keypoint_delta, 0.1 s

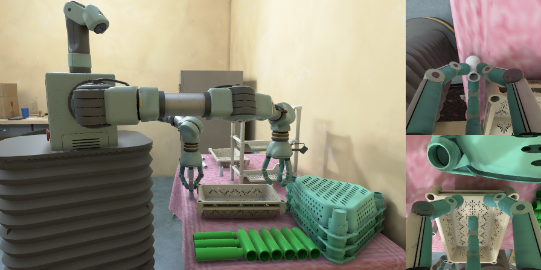R 274 343 994, 0 100 0, -47 0 -88, 36, tips 0 -26 147, 23 13 147, -23 13 146. L -45 408 1102, 0 100 0, 85 0 53, 14, tips 0 14 147, 12 -7 146, -15 -9 147. Base. Camera 459, 0 17 98, 100 -1 0

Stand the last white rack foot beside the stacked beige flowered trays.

R500500500498500496502500504t500501500i500500500m500500500 L498503503494499490518500505t499487494i488508493m515511491 B500500500
